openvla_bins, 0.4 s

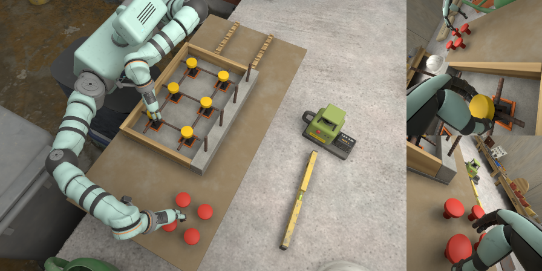R -110 272 924, 0 47 88, 96 -25 13, 68, tips 13 -1 105, 18 80 106, 3 80 106. L -188 -86 1084, -5 29 96, -50 -84 22, 40, tips 13 -12 104, 18 -64 105, 4 -63 105. Base. Camera 1217, 0 -47 -88

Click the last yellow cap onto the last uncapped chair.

128 128 128 128 128 128 217 128 128 128 128 128 128 128 128 128 128 131 133 128 128 128 78 128 128 128 128 128 128 128 128 128 128 128 128
